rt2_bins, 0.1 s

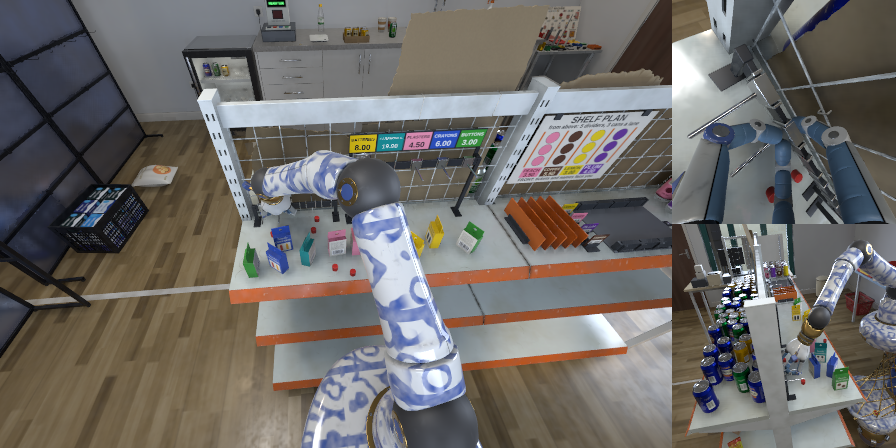R 683 255 62, 54 2 -84, 43 -86 27, 9, tips 0 -11 132, 15 8 149, -9 4 132. Base. Camera 18 142 681, 68 -8 -73, -11 -99 0

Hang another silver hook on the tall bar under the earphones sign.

0 128 128 133 128 128 128 255 128 128 128 128 128 128 128 128 128 128 128 128
